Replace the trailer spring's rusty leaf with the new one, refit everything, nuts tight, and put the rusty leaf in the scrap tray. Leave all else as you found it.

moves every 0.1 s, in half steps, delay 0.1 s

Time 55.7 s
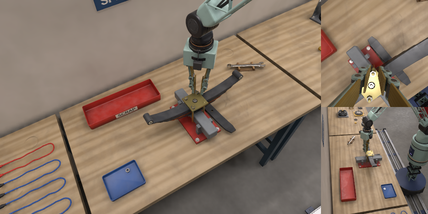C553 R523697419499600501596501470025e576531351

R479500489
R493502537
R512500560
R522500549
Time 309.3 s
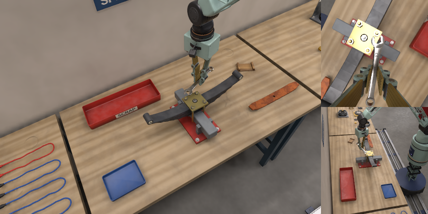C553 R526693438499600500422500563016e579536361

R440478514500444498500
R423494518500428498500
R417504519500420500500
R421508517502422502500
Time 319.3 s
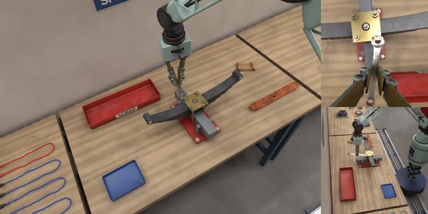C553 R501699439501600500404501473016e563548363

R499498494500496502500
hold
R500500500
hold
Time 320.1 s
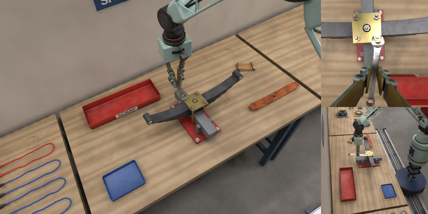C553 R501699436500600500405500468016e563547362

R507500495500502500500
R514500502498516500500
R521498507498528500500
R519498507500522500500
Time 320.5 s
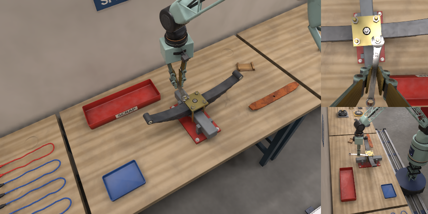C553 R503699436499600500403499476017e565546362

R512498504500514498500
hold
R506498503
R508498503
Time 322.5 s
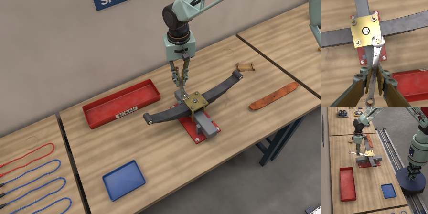C553 R504699439500600499401499485016e565547364

R491484523
R493470521
R511462520502504500500
R535466521502510500500
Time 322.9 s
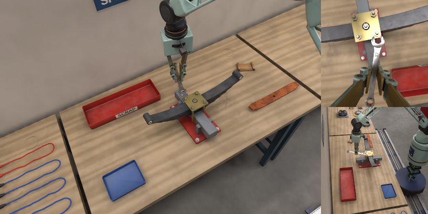C553 R504693443501600500401501485016e566547365

R566480531500518502500
R583498542500522502500
R566526533498518500500
R536540517500510498500
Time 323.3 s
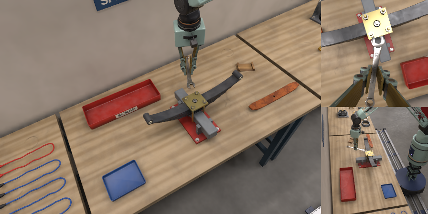C553 R518693450498600499400498499016e575544368

R514538502
R505524491503500496500
R501508490
hold
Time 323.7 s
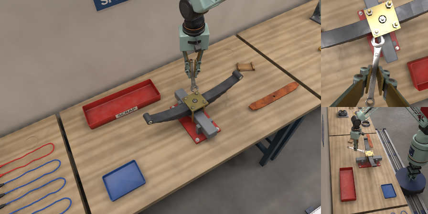C553 R520699450500600500400500500016e574546369

R500498500
hold
hold
R503498496
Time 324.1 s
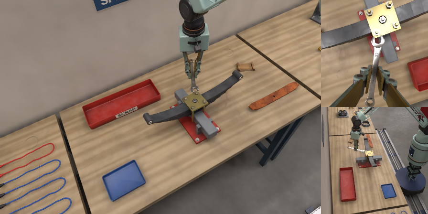C553 R520699450500600500400500500016e574546369

R503496492
R501496492
R495498495
R490500497498494500500
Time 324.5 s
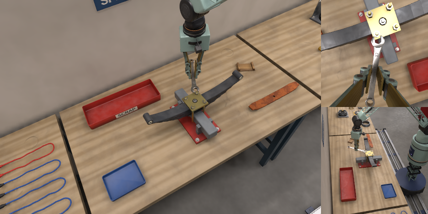C553 R521698448500600500400500500016e574545368

R486500496498488500500
R487500494500486500500
R489500492500488502500
R493498491500490502500
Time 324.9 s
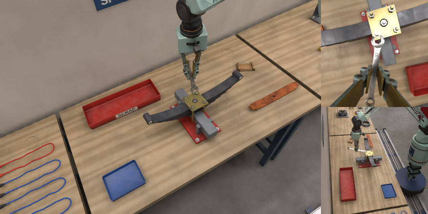C553 R518698447501600500401501489016e572546368

R495498491500490502500
hold
hold
hold
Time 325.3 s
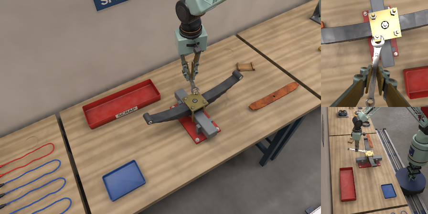C553 R517698446500600500401500485016e572545367

R501500492500496500500
R502500486500494500500
R502498486
R505498493500502500500
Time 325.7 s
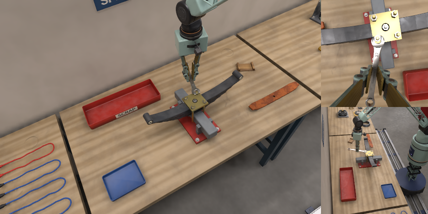C553 R518698444500600500402500482016e572544366

R514498500498516500500
R526500504498530500500
R534498503500542500500
R540498499500548498500
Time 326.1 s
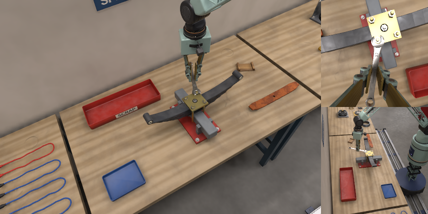C553 R523698444498600500400498503016e576542366

R541498495501550496500
R542500492499552494500
R542498488499554494500
R541498483499554496500
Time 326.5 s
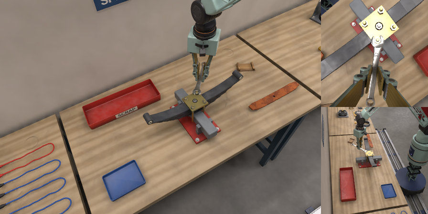C553 R532698443499600501409499541016e581538365

R537498479499552496500
R534498476497548495500
R527498477495544495500
R523498479494538497500
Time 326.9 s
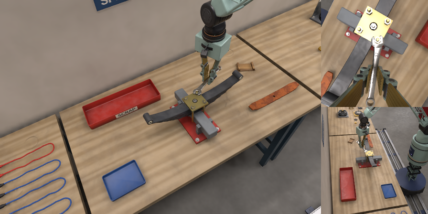C553 R539698438499600502431498572016e585534362

R512498487494522497500
hold
R500498500
hold
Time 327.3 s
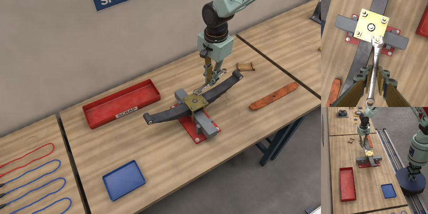C553 R541698436501600500437501578016e585534362

R502500498500502502500
hold
R500498502500498500500
R497498506500492500500
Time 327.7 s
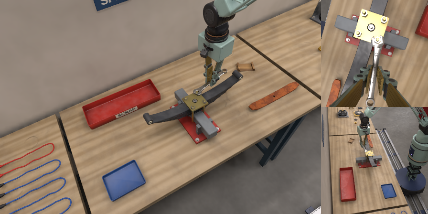C553 R541698436500600500438500578016e585534362

R497498508500492500500
R501500506
R505500509
R510500515
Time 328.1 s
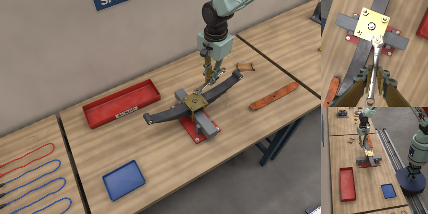C553 R541698438500600500435500576016e585535363

R513490520
R513476520
R500464518500490500500
R476464517502472500500
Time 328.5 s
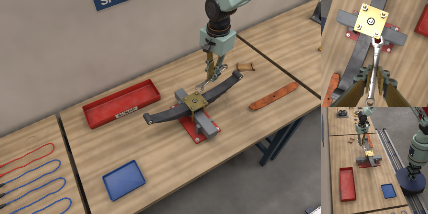C553 R543694442500600500433500574016e588534363

R451474520500450498500
R434488523500432498500
R424502528500424500500
R424504528502422502500
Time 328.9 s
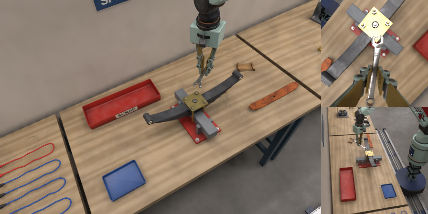C553 R530691447501600499407502536016e580539365

R434514523501434504500
R457532516501456504500
R479540507501476504500
R495530495
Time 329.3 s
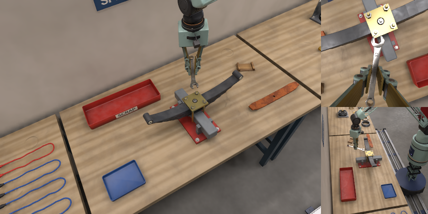C553 R520696451501600499400501500016e574546370

R503514492
hold
R502500498500500500500
hold
